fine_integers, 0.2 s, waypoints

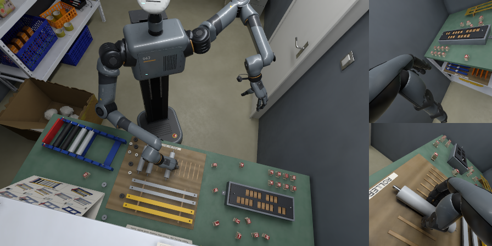R 546 -66 33, 0 0 -100, 51 86 0, 35, tips 16 21 124, 26 73 125, 6 73 125, -13 40 66. L 399 442 324, 0 0 -100, -90 -43 0, 96, tips 17 13 122, 29 -106 123, 6 -107 125, -18 -107 121. Base. Camera 788 -160 1178, -38 21 -90, 31 95 9
54559,-6554,3342,-8239,-30277,50,3496,1644,2129,12358,2590,7290,12459,560,7259,12486,-1311,4024,6620,39936,44227,32418,-26578,16743,-42,9600,1686,1263,12196,2906,-10597,12349,560,-10689,12459,-1799,-10703,12099,0,0,0

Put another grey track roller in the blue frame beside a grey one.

54551,-6581,3390,-8251,-30287,41,3131,1644,2429,12358,2590,6990,12459,560,6959,12486,-1329,3977,6623,39919,44200,32436,-26577,16743,-42,9600,1686,1263,12196,2906,-10596,12349,560,-10688,12460,-1799,-10704,12098,-2,-4,5
